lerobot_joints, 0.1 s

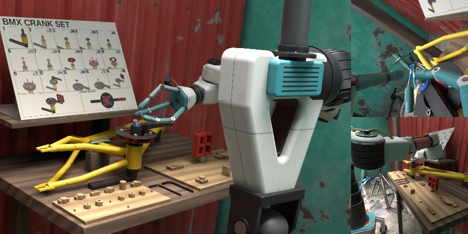R joints 63 54 -57 94 147 -66 100, 551 -54 202, -14 97 -18, 8 -17 -98, 22, tips 0 -17 200, 15 8 199, -15 8 200. Torso joints 308. Base. Camera -675 800 531, 76 -61 -22, -60 -79 11
{"j1.pos": 62.6, "j2.pos": 53.7, "j3.pos": -56.9, "j4.pos": 94.5, "j5.pos": 147.3, "j6.pos": -66.5, "j7.pos": 100.1, "grip.pos": 12, "thumb_x.pos": 0.0, "thumb_y.pos": -17.2, "thumb_z.pos": 199.7, "index_x.pos": 14.6, "index_y.pos": 8.4, "index_z.pos": 199.3, "middle_x.pos": -15.2, "middle_y.pos": 8.5, "middle_z.pos": 199.6, "t1.pos": 308.4, "forward.pos": 0.0, "left.pos": 0.0, "turn_left.pos": 0.0}

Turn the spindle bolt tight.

{"j1.pos": 65.2, "j2.pos": 54.3, "j3.pos": -57.1, "j4.pos": 97.0, "j5.pos": 143.7, "j6.pos": -66.2, "j7.pos": 100.2, "grip.pos": 12, "thumb_x.pos": 0.0, "thumb_y.pos": -17.5, "thumb_z.pos": 199.6, "index_x.pos": 15.3, "index_y.pos": 8.4, "index_z.pos": 199.2, "middle_x.pos": -15.3, "middle_y.pos": 8.6, "middle_z.pos": 199.6, "t1.pos": 308.4, "forward.pos": 0.0, "left.pos": 0.0, "turn_left.pos": 0.0}
